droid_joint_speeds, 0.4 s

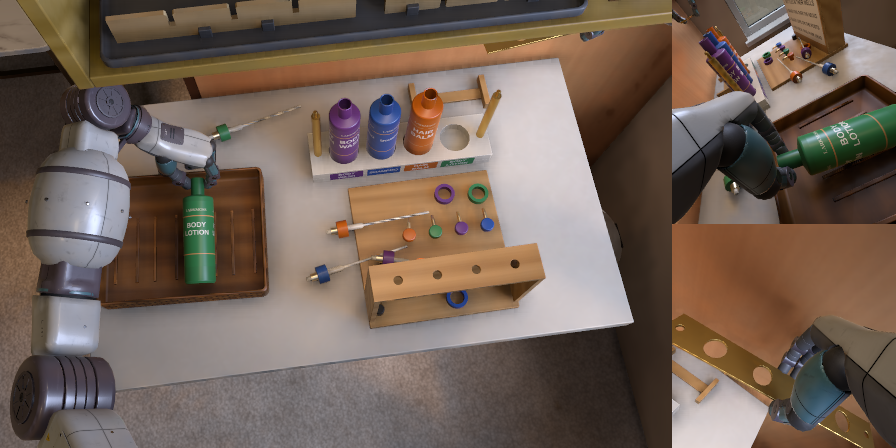R joints 119 55 -100 76 84 -48 16, 910 -425 268, 4 1 -100, 99 14 5, 40, tips 21 28 153, 30 88 155, 6 88 154. L joints 72 33 -34 66 84 -97 -72, 778 276 75, -10 1 -99, 4 100 1, 6, tips 21 -39 153, 24 -76 155, 9 -55 79. Torso joints 481. Base. Camera 263 77 1195, 33 -4 -94, -13 -99 0

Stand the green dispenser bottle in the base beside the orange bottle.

[0.00, 0.00, 0.00, 0.00, 0.00, 0.00, 0.00, 0.79, 0.000, 0.000, 0.000, 0.000, 0.000, 0.000, 0.000, 0.000, 0.000, -0.26, 0.28, 0.19, 0.75, -0.04, 0.41, 0.01, 1.00, 0.000, 0.000, 0.000, 0.000, 0.000, 0.000, 0.000, 0.000, 0.000, 0.000, 0.000, 0.000, 0.000]
